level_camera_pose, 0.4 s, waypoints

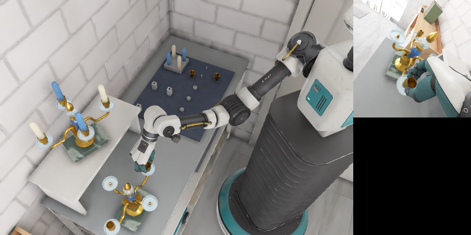R -125 1098 542, 2 100 0, -57 1 -82, 19, tips 15 28 124, 23 63 126, 4 62 125, -10 43 56, -22 42 51. Base. Camera 1272, -1 82 58, 100 1 0
R469774385502600500443501418019t500500500i500500500m500500500r500500500l500500500 B500500500

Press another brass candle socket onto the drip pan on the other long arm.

R469777386502600500443501418005t504533487i498482494m501485493l501499500
